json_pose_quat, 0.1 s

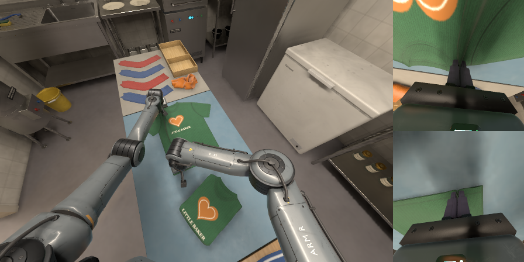R 374 149 16, 7 6 -100, -64 77 0, 6. L 711 430 18, 23 18 -96, -64 77 -1, 6. Base. Head 17 60. Camera 224 20 744, 48 15 -87, 30 -95 0
{"right": {"position": [0.374, 0.149, 0.016], "rotation": [0.044, -0.341, 0.939, 0.016], "gripper": 0.006}, "left": {"position": [0.711, 0.430, 0.018], "rotation": [0.141, -0.337, 0.930, 0.048], "gripper": 0.006}, "base": [0.000, 0.000, 0.000], "head": [0.302, 1.049]}

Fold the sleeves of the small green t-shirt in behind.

{"right": {"position": [0.372, 0.148, 0.013], "rotation": [0.042, -0.341, 0.939, 0.016], "gripper": 0.000}, "left": {"position": [0.708, 0.430, 0.014], "rotation": [0.139, -0.337, 0.930, 0.049], "gripper": 0.000}}
